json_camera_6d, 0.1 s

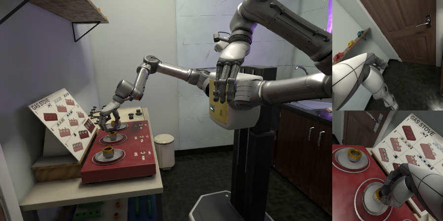R -296 96 1096, 4 96 29, -83 19 -52, 31, tips 15 27 134, 26 73 135, 7 75 135, -12 46 60. L 176 -52 600, 4 96 29, 53 -26 81, 104, tips 9 10 133, 25 -112 135, 6 -113 135, -11 -113 131. Base. Camera 535, -4 -96 -28
{"right": {"position": [-0.296, 0.096, 1.096], "rotation": [0.557, 0.216, -0.802, -0.830, 0.192, -0.524], "gripper": 0.031, "thumb": [0.015, 0.027, 0.134], "index": [0.026, 0.073, 0.135], "middle": [0.007, 0.075, 0.135], "ring": [-0.012, 0.046, 0.060]}, "left": {"position": [0.176, -0.052, 0.600], "rotation": [-0.846, -0.121, 0.519, 0.531, -0.262, 0.806], "gripper": 0.104, "thumb": [0.009, 0.010, 0.133], "index": [0.025, -0.112, 0.135], "middle": [0.006, -0.113, 0.135], "ring": [-0.011, -0.113, 0.131]}, "base": [0.000, 0.000, 0.000]}

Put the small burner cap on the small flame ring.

{"right": {"position": [-0.290, 0.097, 1.096], "rotation": [0.559, 0.282, -0.780, -0.829, 0.193, -0.524], "gripper": 0.016, "thumb": [0.013, 0.041, 0.131], "index": [0.025, 0.065, 0.134], "middle": [0.006, 0.069, 0.133], "ring": [-0.012, 0.046, 0.060]}, "left": {"position": [0.176, -0.052, 0.600], "rotation": [-0.846, -0.120, 0.519, 0.531, -0.262, 0.806], "gripper": 0.104, "thumb": [0.009, 0.010, 0.133], "index": [0.025, -0.112, 0.135], "middle": [0.006, -0.113, 0.135], "ring": [-0.011, -0.113, 0.131]}, "base": [0.000, 0.000, 0.000]}
